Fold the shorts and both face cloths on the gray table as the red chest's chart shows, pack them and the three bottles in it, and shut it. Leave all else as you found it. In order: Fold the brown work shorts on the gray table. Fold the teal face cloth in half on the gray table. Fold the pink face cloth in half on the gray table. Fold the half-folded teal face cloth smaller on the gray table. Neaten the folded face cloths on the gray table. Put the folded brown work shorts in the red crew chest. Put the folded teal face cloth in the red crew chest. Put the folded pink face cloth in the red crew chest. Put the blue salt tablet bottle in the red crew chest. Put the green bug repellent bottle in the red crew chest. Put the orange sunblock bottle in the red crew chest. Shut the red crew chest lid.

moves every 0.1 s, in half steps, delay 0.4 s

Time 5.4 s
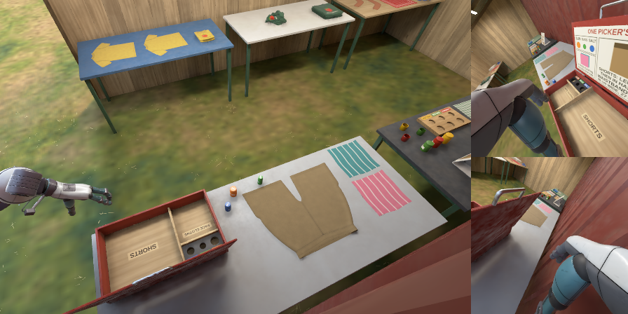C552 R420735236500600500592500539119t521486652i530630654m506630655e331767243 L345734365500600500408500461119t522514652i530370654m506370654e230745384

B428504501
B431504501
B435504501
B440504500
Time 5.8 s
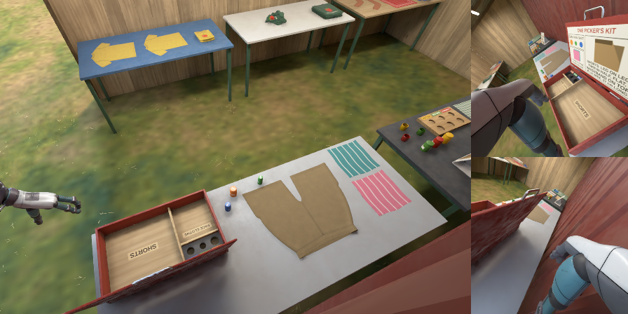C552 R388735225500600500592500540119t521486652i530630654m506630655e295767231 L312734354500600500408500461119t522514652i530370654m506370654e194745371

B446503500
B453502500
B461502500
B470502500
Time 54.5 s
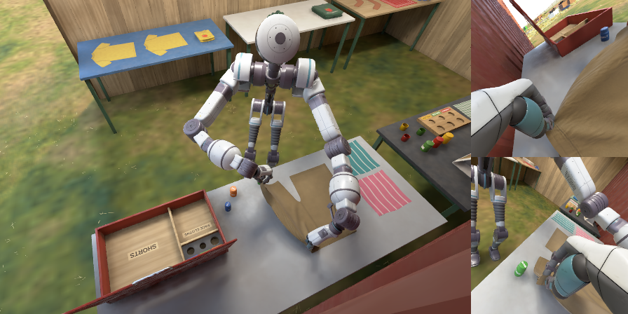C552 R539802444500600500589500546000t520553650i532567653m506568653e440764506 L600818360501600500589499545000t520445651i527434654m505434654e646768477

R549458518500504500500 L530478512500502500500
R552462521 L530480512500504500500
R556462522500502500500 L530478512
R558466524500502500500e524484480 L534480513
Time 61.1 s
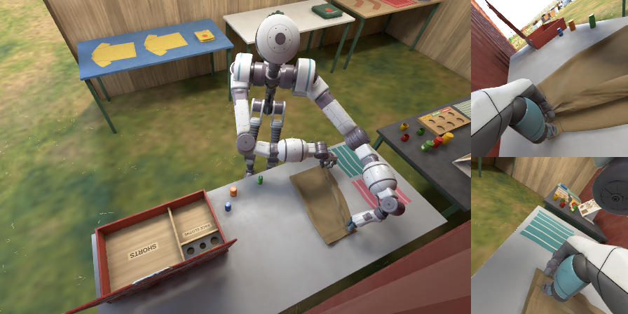C552 R652833495500600500596500528014t521540653i530575655m506575654e515777491 L667832388500600500596500528012t521458654i530425655m506426655e683773501

Ri500506500 Li500488499
L500500500t500505500
hold
Li500499500
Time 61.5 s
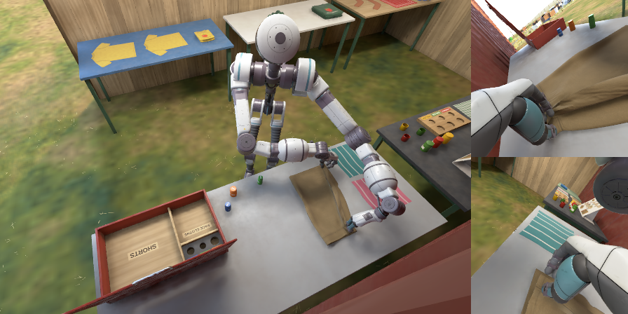C552 R653833496500600500596500528023t521537653i530580655m506580654e516776491 L668832388500600500596500528021t521461654i530419655m506422655e684772501

Li500502501
Li500503501
Li500504501
Li500504500
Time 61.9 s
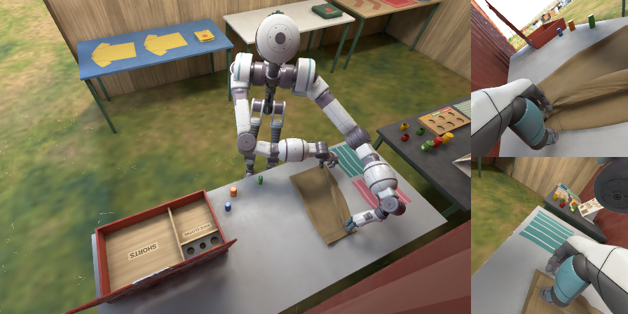C552 R653833496500600500596500528035t521530653i530586655m506586654e516776491 L668832388500600500596500528038t521469654i530407654m506414655e684772501

Li500504500
hold
hold
hold
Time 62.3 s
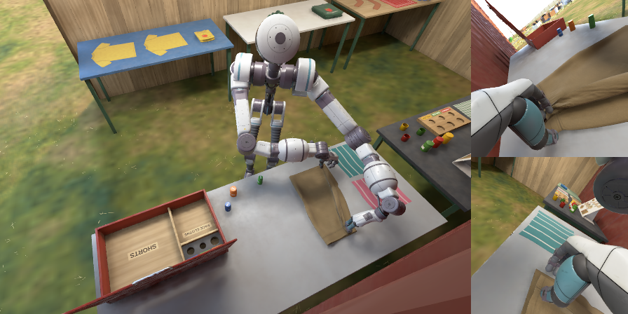C552 R653833496500600500596500528035t521530653i530586655m506586654e516776491 L668832388500600500596500528036t521470654i530412655m506414655e684772501

R496478499 L504498501
R493454496 L506496502
R486438490 L507494504
R479438486e480464482 L507494504
R469436479500502500500 L511492505
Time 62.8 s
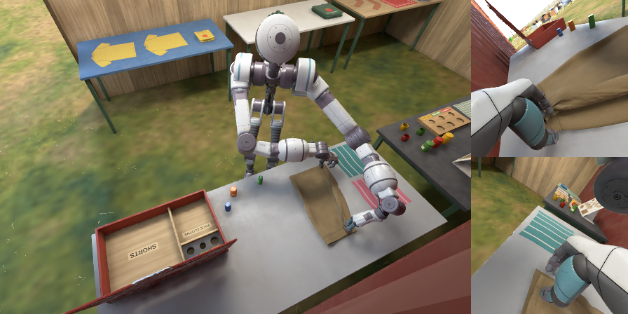C552 R653833496500600500596500528035t521530653i530586655m506586654e516776491 L668832388500600500596500528035t521470654i530415655m506414655e684772501

R459438476 L512492503
R448442469500504500500 L512490503
R441446465500508500500 L511490505
R433450459499510502500 L513490506
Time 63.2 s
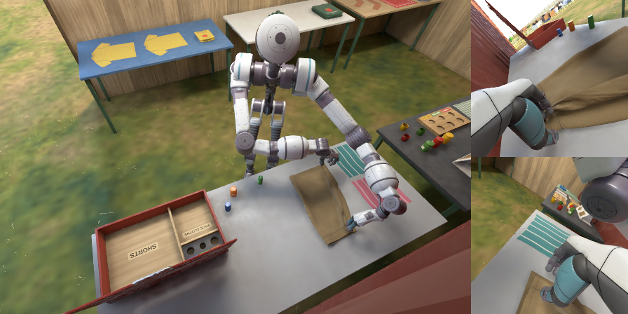C552 R650820493500600500596500528035t521530653i530586655m506586654e511769487 L670831389500600500596500528035t521470654i530415655m506414655e685772502

R429456456501510502500e433470494 L513490506
R426458453502510501500e430472497 L513488506
R424462452502510501500e427476501 L513486506
R420466451500510500500e426480504 L513488506
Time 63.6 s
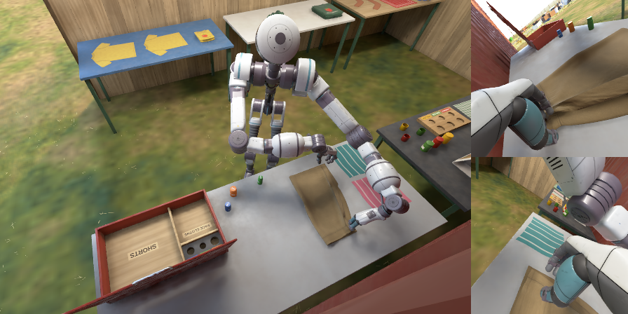C552 R639809487500600499597500524035t521530653i530586655m506586654e500764485 L672828390500600500596500528035t521470654i530414655m506414655e687771503

R418468450500510500500e427480509 L513486504
R416472450500512500500 L512484503
R417476448501512502500 L511484505
R417480448501512502500 L509486505
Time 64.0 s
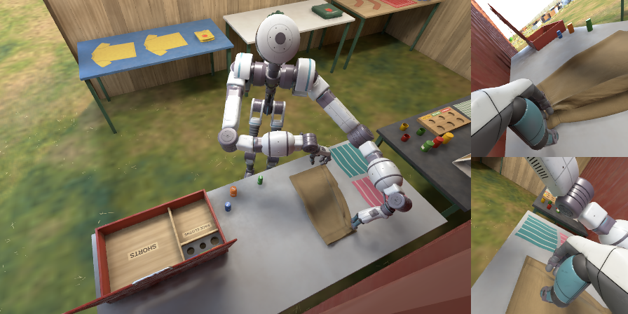C552 R625801479500600500598500518035t521530653i530586655m506586654e489760485 L674826391500600500596500528035t521470654i530414655m506414655e688770504

R417478448500512500500 L510484503
R418480450500512500500 L508482502
R420482451499512502500e439482518 L507482504
R422484451499510502500e445480518 L506482502
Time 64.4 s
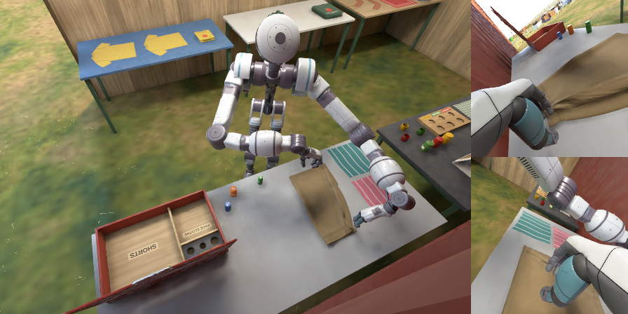C552 R608795468500600500599500510035t521530653i530586655m506586654e473756488 L677823392500600500596500528035t521470654i530414655m506414655e689769504

R424486454500510500500e447484519 L506484502
R427488455500510500500 L504484501
R431490458500512500500 L502488501
R436488460499510502500 L500486500
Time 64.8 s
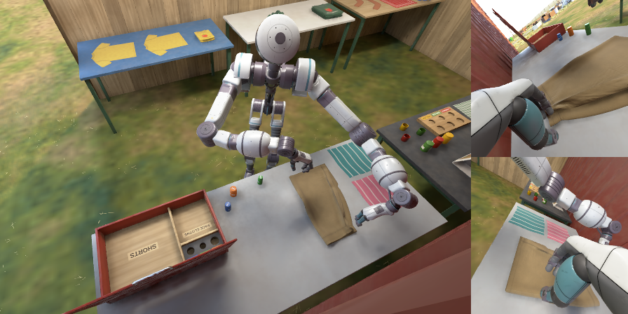C552 R590791457500600499600500501035t521530653i530586655m506586654e457753492 L679820393500600500596500528035t521470654i530414655m506414655e691767505

R440492463501510502500 L500488500
R445492466500510500500 L502490501
R452494470500508500500 L502490501
R470496481
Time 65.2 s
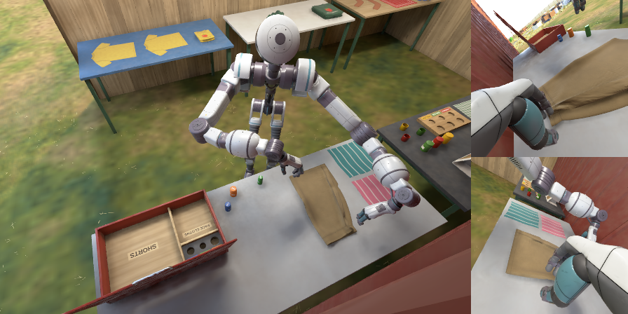C552 R575788448501600499600499493035t521530653i530586655m506586654e448752497 L679817393500600500596500528035t521470654i530414655m506414655e692767505

hold
R500500500
hold
R502502501t500501500i500499500m500499500 L498500499t500499500i500501500m500501500
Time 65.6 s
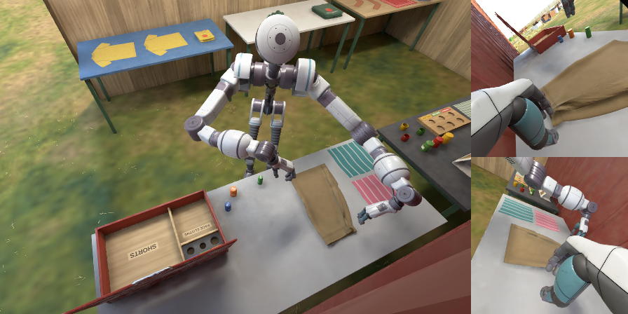C552 R565786441500600500599499488035t521530653i530586655m506586654e443751499 L680815393500600500596500528035t521470654i530414655m506414655e692766505

R513504504500498500500 L492500500
R528506510500496500500t500503500i500498500e517496490 L485500500t500498500m500502500
R542508514500494500500t500502500i500499500 L483502502500498500500t501497500i500501500
R548508515500494500500t500506499i500496499m500499500 L481502503t501493498i500504499m500502499
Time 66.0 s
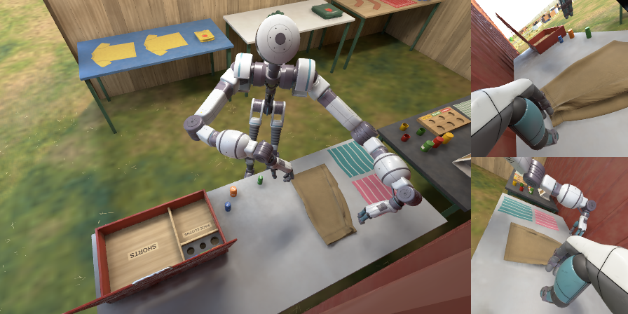C552 R564786441500600500599500487035t521530653i530586655m506586654e443751500 L680814393500600500596500528035t521470654i530414655m506414655e692766505

R553514517500494500500t500502500i500498500m500497500 L478506504t500498500i500503500m500502500
R559514518500494500500t500503499i500498500m500499500 L474504503499498502500t500496499m500502499
R565516520500492500500t501510498i500494499m500497499 L472504503t500502500i500499500m500501500
R570518524500492500500t500501500i500498500m500498500e548506478 L472504503500498500500t500499500i500502500m500503500
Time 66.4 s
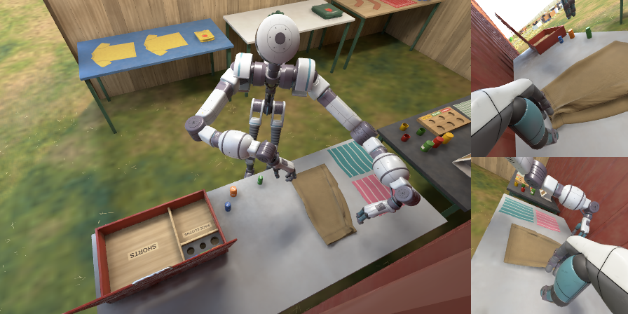C552 R569787442500600500599500490032t521532653i530584655m506585654e446750498 L677814393501600500596500529032t521468654i530415655m506416655e692766506

R574518525500492500500m500500501 L472504503500498500500t500497500i500503500m500501500
R576520525500492500500t500502500i500497500m500498500 L470506504t501490498i500507499m500503499
R578524526500492500500t500498500i500500501m500499500 L468508504499498502500t500500501i500501500m500502500e504506507
R580526524498492499500t500502501i500497501m500496500 L468510504t499499501i500502501m500504501
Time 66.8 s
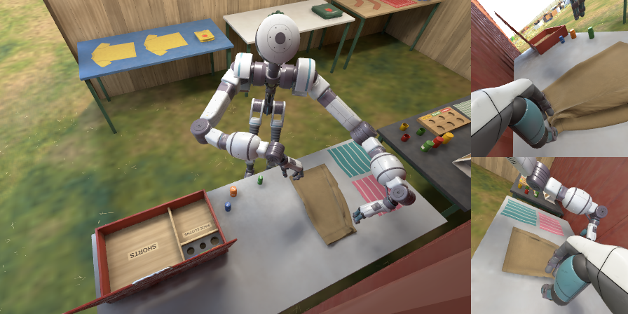C552 R580790446500600500600500494024t522537652i530581654m506583654e454753494 L672815394500600500595500530025t522464653i530418654m506418654e693768507

R582528525499492498500i500499500m500496500 L470510504500496500500t500499500i500502500m500501500
R582530527501492498500t500503500i500497499m500495500e564514485 L468510504t499500500i500501500m500500501
R580534526500492500500t500503499i500496499m500499500 L468512504t500499500i500502500m500502500
R580536526498492499500t500507498i500493499m500498500 L470516504499498502500t500496499i500503499
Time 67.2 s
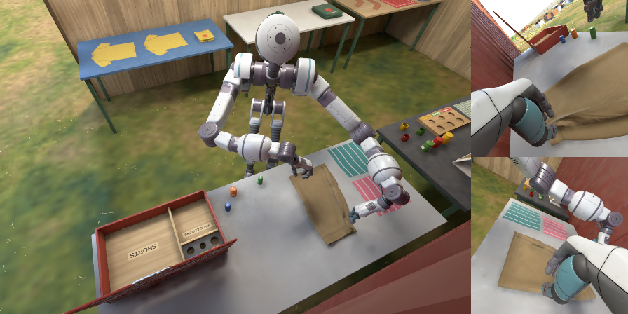C552 R596795451499600500600501500019t522539652i530577654m506581654e466755489 L666816394500600500595500531016t522459652i530423654m506421654e693770509

R578542526498492499500t499501500i500499500m500498500 L472518503t500500501i500501500
R574546525500494500500t500502500i500500499 L474520503500498500500t500497500i500503500m500504500
R568546523501494498500t501510497i500495498m500496498 L474520503500498500500t500497499i500502500m500502499
R563550521501492498500t500500501i500498501m500498500e557522503 L476522504t500499500i500500501m500501500
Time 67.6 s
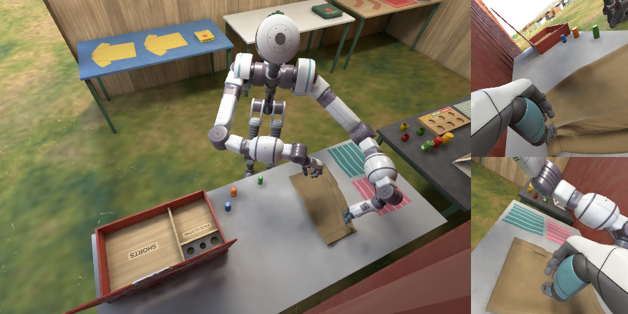C552 R615802457499600500600501507014t522541653i530574654m506577654e484759486 L659819395500600500594500533016t521460653i530424655m506423655e693773510

R557554520498492499500t500500501i500500501m500497500 L479524502500498500500t500498500i500502500m500502500
R550554514498494499500i500504501m500501501 L483524502t500496499i500503499m500502500
R540558513500496500500t501508497i500496498m500497499 L487526503500498500500t500501500i500502500m500501500
R532558511501496498500t500499500i500501500m500501500 L491524502t500499500i500502500m500501500
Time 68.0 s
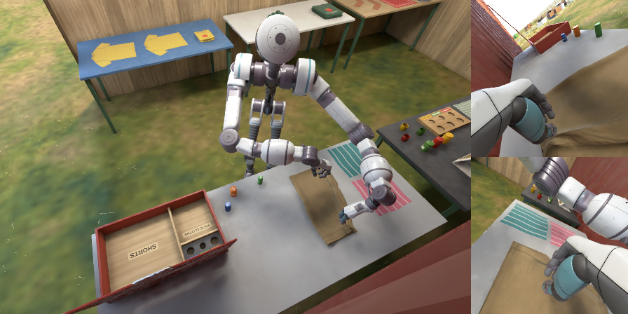C552 R628810461499600500599501511007t522545652i530571653m506574654e494763485 L654822396500600500594500534010t522457653i530427654m506427654e692775511

R523552508t500504499i500498500m500498500 L494522500t501493498i500505498m500503499
R515552506t500507498i500496499m500498499 L496522501t500500501i500501500m500501500
R510544503t501513496i500492497m500496498 L496520499t500497499i500502499m500501499
R506540502t501509497i500494498m500497499e507512506 L498516499t499504502i500497502m500499501
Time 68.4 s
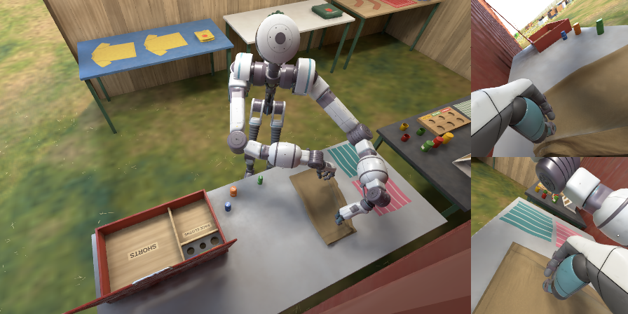C552 R638821465499600500599501515005t522547652i530571654m506572654e504768487 L650828396500600500593500536005t522454652i530429654m506428654e691777512

R502522501t500503499i500498499m500499500e502502501 L500510500i500498501
Rt500492503i500505502m500504502
Rt500491503i500503502m500503502 Lt500501500
hold
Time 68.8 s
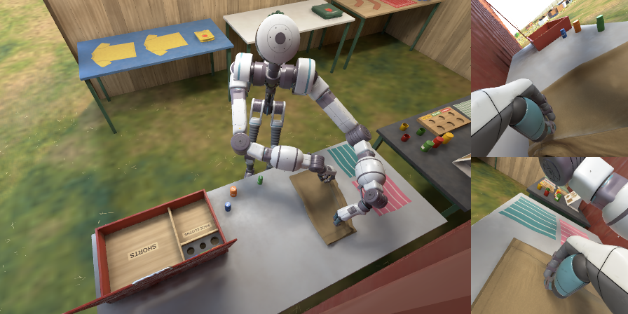C552 R642832466500600500599500517000t522553651i530568653m506570653e508774489 L649832396500600500593500536002t522453652i530431654m506430654e690779512

hold
L500502500
hold
R500502500 L500502500
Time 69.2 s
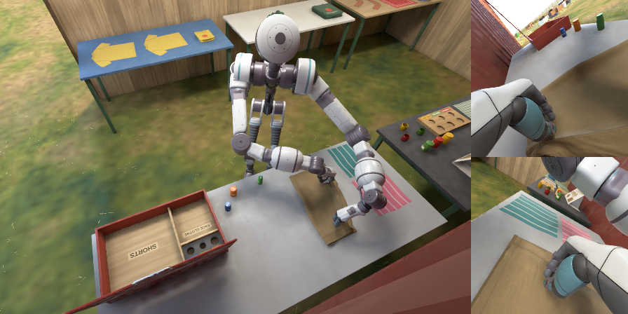C552 R642834466500600500599500517004t522547653i530571655m506571654e509774490 L649833396500600500593500536005t521455653i530429655m506429655e690779512

L500502500
R500504500 L500504500
L500504500
R500504500 L500504500
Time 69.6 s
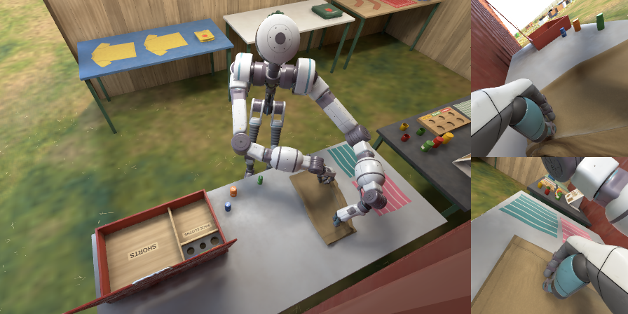C552 R642834466500600500599500517006t522545653i530571655m506571655e509775490 L649833396500600500593500536006t521455653i530429655m506429655e690779512

hold
R500504500 L500504500
R500504500
L500504500
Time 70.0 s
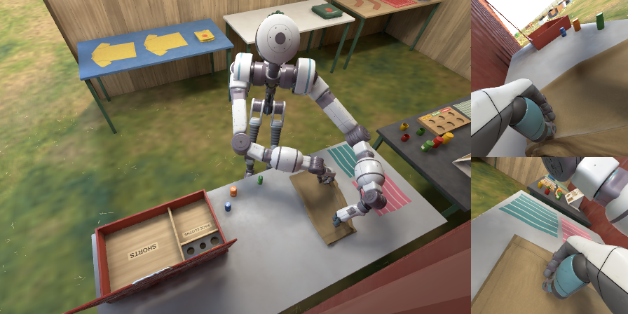C552 R642835466500600500599500517006t522545653i530571655m506571655e509775490 L649834396500600500593500536006t521455653i530429655m506429655e690780512

hold
hold
Rt499500500
hold
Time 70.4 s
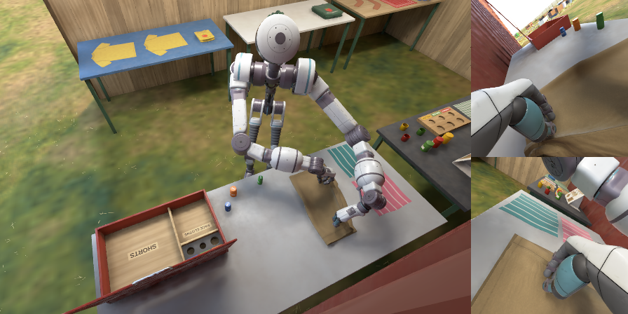C552 R642836466500600500599500517006t522545653i530571655m506571655e509775490 L649835396500600500593500536006t521455653i530429655m506429655e690780512

R500502500i499500499
R501502502 L503500503
R505502504 L505502504
R509502505 L509504505
R513502506m499500500 L511504505
R513502506t501500500i501501501 L513504506
R514502508 L511502505
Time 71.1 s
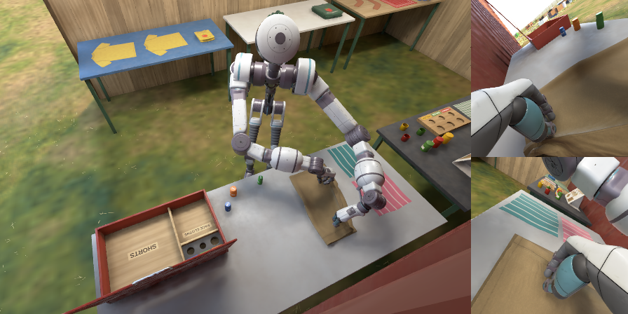C552 R642836466500600500599500517006t521545653i529571654m506571655e509775490 L650835397500600500593500536006t521455653i530429655m506429655e690780512

R512502508 L513502506
R512502508 L513502506
R513502506t501501499m501500500 L515504506
R515502506 L515504506
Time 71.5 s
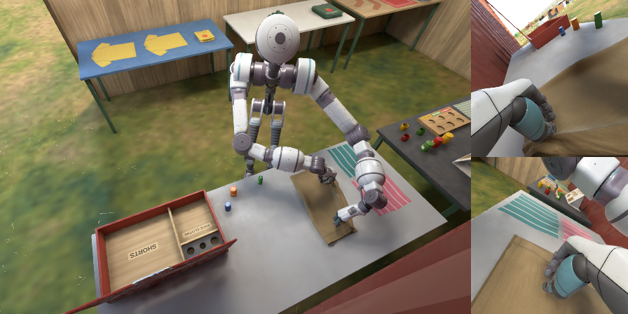C552 R645836467500600500599500517006t521544653i530571654m505571654e511775490 L652836398500600500593500536006t521455653i530429655m506429655e691780513

R515502506 L515504506i500500499m500500499
R513502506m500501501 L512502508
R513502506 L512504508
R511502505 L511504505
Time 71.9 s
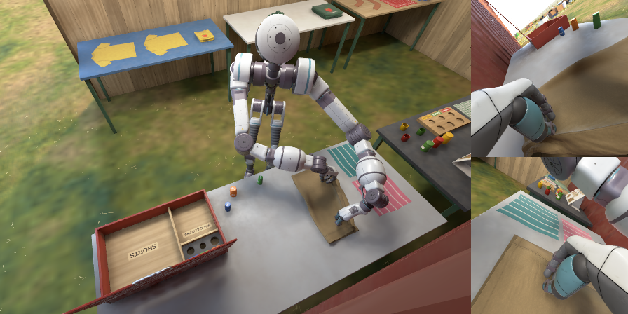C552 R647836469500600500599500517006t521545653i530570654m506571654e513776490 L654836399500600500593500536005t521455653i530429655m506429655e692780514

R509502505 L510502503t500501500
R508504502t500500501i500502501 L510502503
R506502502 Lt500498499
Lt501494499i500502500m500501500
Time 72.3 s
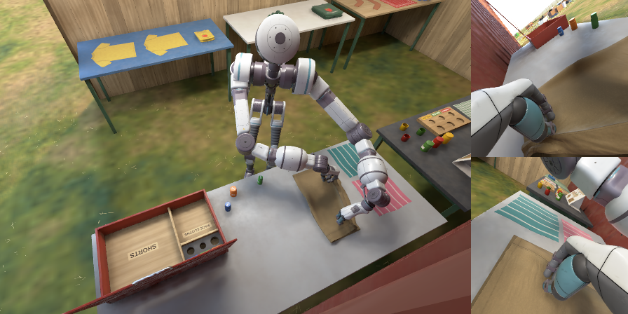C552 R650836470500600500599500517005t522545653i530570654m506571655e516776491 L657836400500600500593500536005t521454653i530429654m506429654e694779516

Rm500502500 Lt501492498i500504499
L500502500t501492498m500502499
Lt500496499
Lt499500500i500501500m500501500
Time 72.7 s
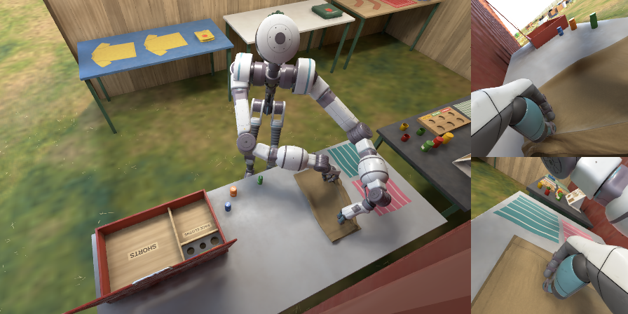C552 R651836471500600500599500517005t522545653i530571655m506570655e516776491 L658836401500600500593500536004t522453652i530429654m506429654e694779517

Ri500502500 Lt499502501i499500500
Lt500503501i500499500m500499501
hold
Rt499500500 Lt500502501
R500496500 L502500501t500503501i500499501
R498480499500502500500i500502501 L502494501500502500500
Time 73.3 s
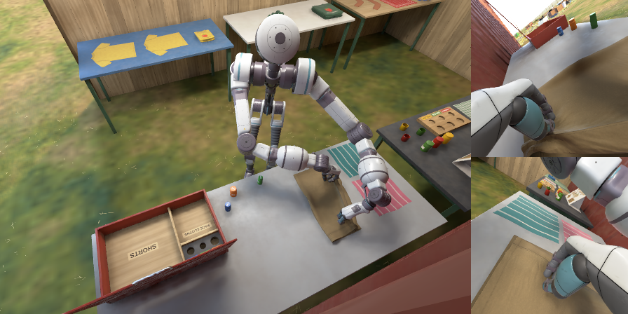C552 R651836471500600500599500517006t522545654i530571654m506571654e516776491 L658836401500600500593500536000t522449652i530431654m506430654e694779517

R497460497 L500488500500506500500
R491446493500504500500i500499500m500499501 L500482500499508502500
R484440491500506500500t501500499m500499500 L499480502500508500500
R474438489499506502500t501500500e472464482 L503480503500506500500t500503500
R466436487500506500500e466462482 L503478505500508500500t500504500i500499500m500499500
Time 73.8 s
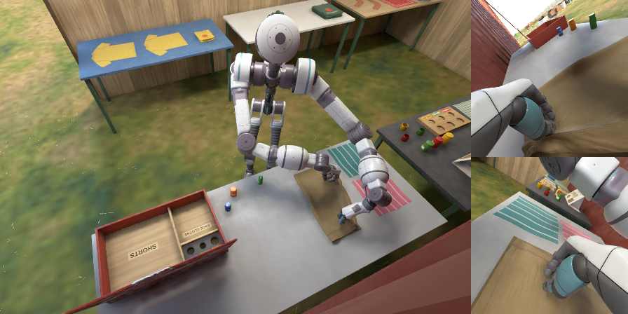C552 R651832470500600500599500516007t521545654i530573655m506572654e516774490 L658835401500600500594500534002t522451653i530429655m506430654e694779517

R458436480500506500500t500499500m500501500e457460484 L504478507500508500500
R449440475500506500500t500497500i500502500m500503500e448452484 L506476508500510500500t500504500i500497500m500497500
R441444473502506501500e444454485 L507478512502510501500
R434450469502506501500t500498500 L509478513502510501500t500503500i500497500m500497500
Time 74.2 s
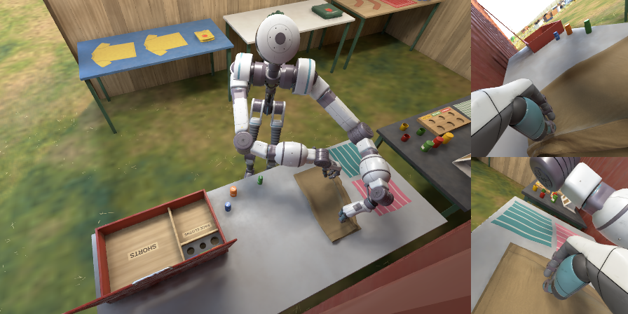C552 R646819469500600500599500512006t521545653i530571655m506571654e510768487 L659831402500600500596500529004t522454653i530429655m506429654e695777516

R428454468502506501500t500497500i500503500m500503500 L510478515500508500500t500503500i500497500m500497500
R424456467500504500500t500498500m500502500 L510478517500508500500t500503500i500497500m500497500
R422464466500504500500t500496500i500504500m500504500 L511482520500508500500t500503500i500497500m500497500
R421468464501506502500t500498500i500502500m500501500e434478505 L513486520502510501500t500503500i500497500m500497500
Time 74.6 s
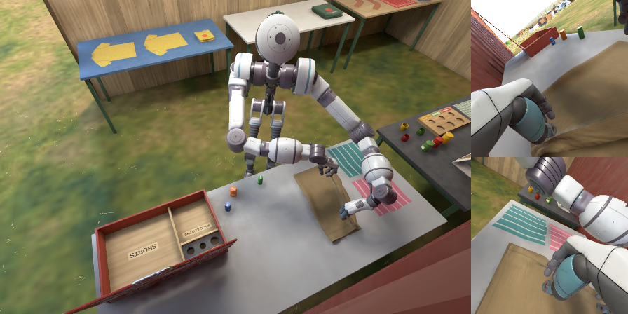C552 R636809464500600500600500508011t521542653i530573655m506574654e502761484 L660827404500600500597500523010t521457653i530427655m506427654e696776516

R421472464501506502500t500496500i500504500m500504500e436478507 L514488523502510501500t500504500i500496500m500496500
R423474464500506500500t500498500i500502500m500502500e437480510 L513490522500508500500
R424482467500506500500t500496500i500505500m500505500 L514492523500508500500t500504500i500496500m500496500
R426482467t500499500i500501500m500501500 L513492522502508501500
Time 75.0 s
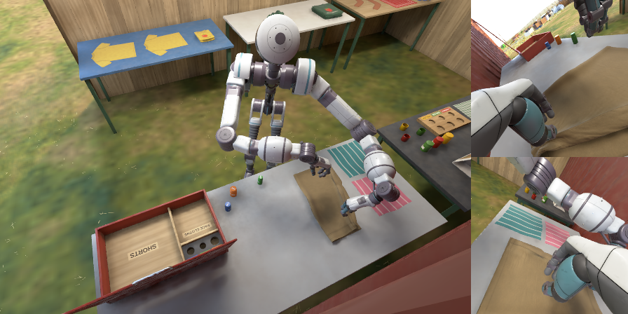C552 R621801457500600499600500504017t521539653i530576655m506577654e488757484 L662823407500600500598500518017t521461653i530423654m506423654e698774517

R430484468501504502500t500496500i500504500m500504500 L513494520502508501500t500504500i500496500m500496500
R434486469501504502500t500498500i500501500m500501500 L512496518
R439490473t500495500i500505500m500505500 L512496516500504500500t500504500i500496500m500496500
R445492474500502500500t501499500i500501500m500501500 L510496515i500498500
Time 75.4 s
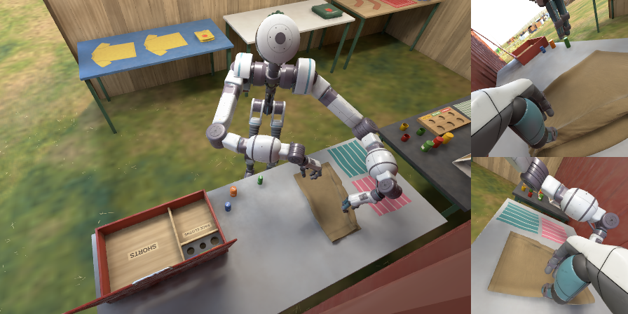C552 R603795449500600499600500500025t521536653i530581655m506581654e472753487 L665820412500600500599500510027t521466653i530418654m506418654e701772521

R452492478t501496500i500504500m500504500e468492510 L508498515t500504500i500496500m500496500
R463494484t500496500i500504500m500504500e476490506 L507500512
R480498490t500496500 Li500498500
hold
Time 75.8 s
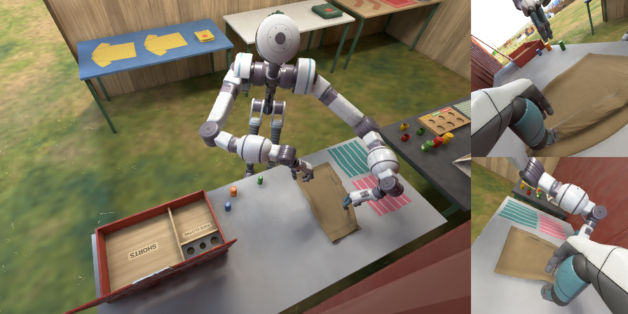C552 R590793443500600500600500498032t521532653i530584655m506584654e464752490 L668819416500600500600500507035t521469653i530414654m506414654e704771523

hold
hold
R500500500 L497502510
L495504519
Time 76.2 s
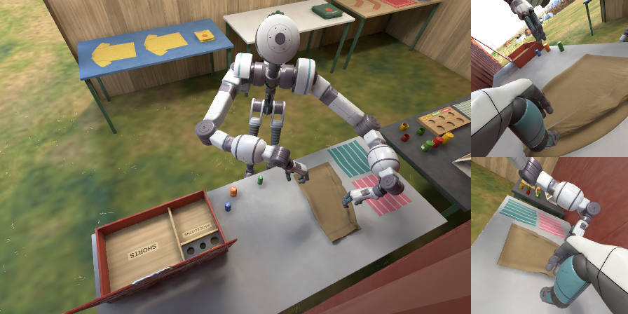C552 R585792441500600500600500498039t521529653i530588655m506588654e460751491 L668819417499600500600501508040t521472653i530412655m506412654e705771525

L493506527
L492508529
L491510533
R500500500 L492514535
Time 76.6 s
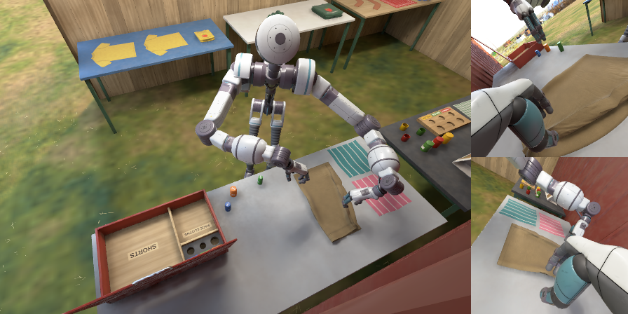C552 R585792441500600500600500498040t521528653i530588655m506588655e460751491 L668820419500600500600500507040t521472653i530412655m506411654e706770526

L490518535e521488531
L491524533
L493526527
L494532523
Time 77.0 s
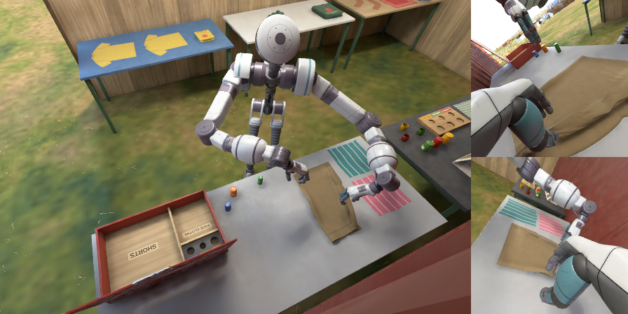C552 R585792441500600500600500498040t521528653i530588655m506588655e460751491 L666822425500600500600500508040t521472653i530412655m506411654e710770532

L498532516
L499532512
L498530508
L499524504
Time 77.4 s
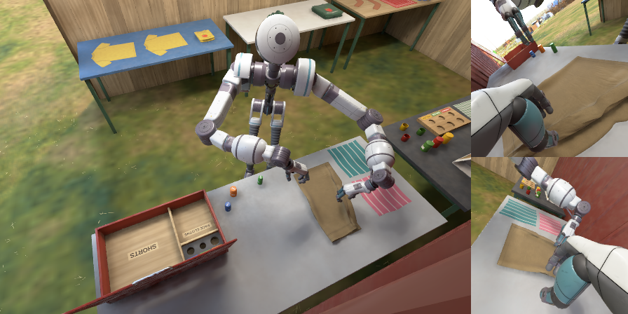C552 R585792441500600500600500498040t521528653i530588655m506588655e460751491 L665826431500600500600500508040t521472653i530412655m506411654e712768536

L500514500
hold
hold
Lt501499500i500501500m500501500
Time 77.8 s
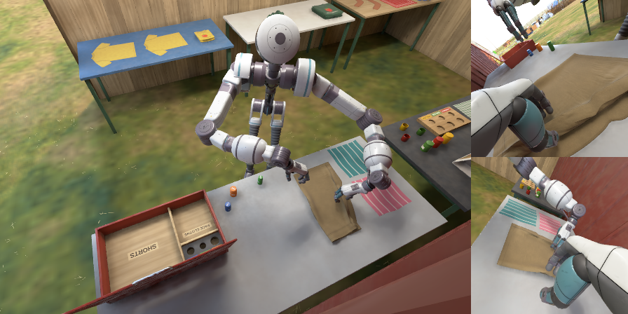C552 R585792441500600500600500498040t521528653i530588655m506588655e460751491 L664833433499600500600501508040t521472653i530412655m506411654e712770539

Lm500499500
Lt501494500i500504500m500501500
Lt500500501i500501500
Lt500499500i500501500m500501500
Lt500492499i500506499m500504500
Lt500499500i500501500m500501500
Lt500498500i500502500m500503500
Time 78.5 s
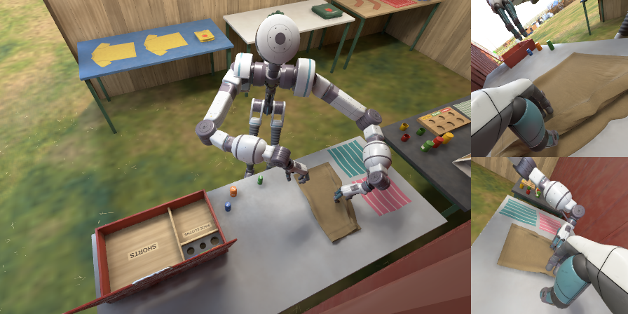C552 R585792441500600500600500498040t521528653i530588655m506588655e460751491 L664833433499600500600501508036t522469653i530414655m506412654e712771539

Lt500499500i500501500m500501500
Lt501492498i500506499m500503499
Lt500501500i500501500m500502500
Lt500499500i500501500m500501500
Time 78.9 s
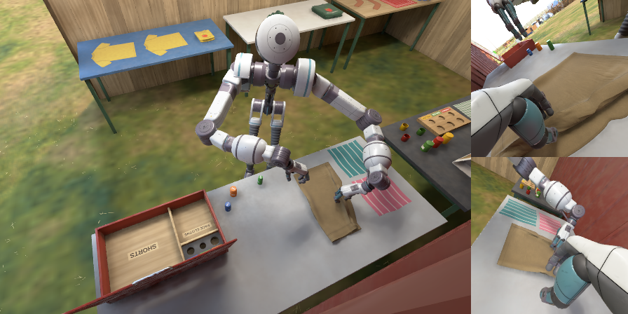C552 R585792441500600500600500498040t521528653i530588655m506588655e460751491 L664833433499600500600501508031t522466653i530417654m506414654e712771539

Lt500495499i500503499m500502500
Lt499500501i500501501m500501501
Li500499500m500499500
Lt500495499i500503499m500502499
Lt500501500i500501500m500501500
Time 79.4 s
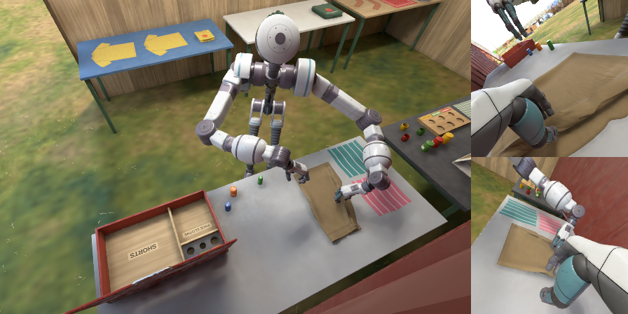C552 R585792441500600500600500498040t521528653i530588655m506588655e460751491 L664833433499600500600501508026t522464652i530419654m506417654e712771539

Lt500499501i500502501m500504501
Lt500501501
Lt500501500i500499500m500501500
Lt501490497i500506498m500503498
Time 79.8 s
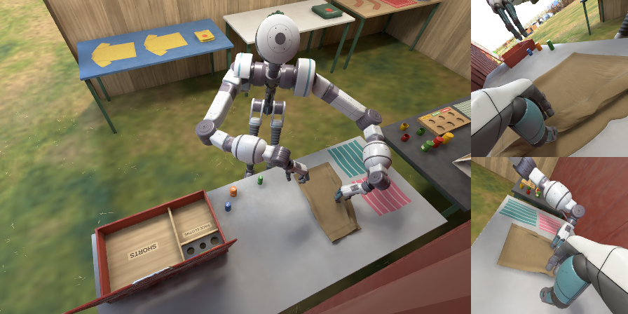C552 R585792441500600500600500498040t521528653i530588655m506588655e460751491 L664833433499600500600501508020t522460652i530422653m506418654e712771539

Lt500499500i500502500m500502500
Lt500498501i500503501m500504501
Lm500503501
Lt500493499i500505499m500502499
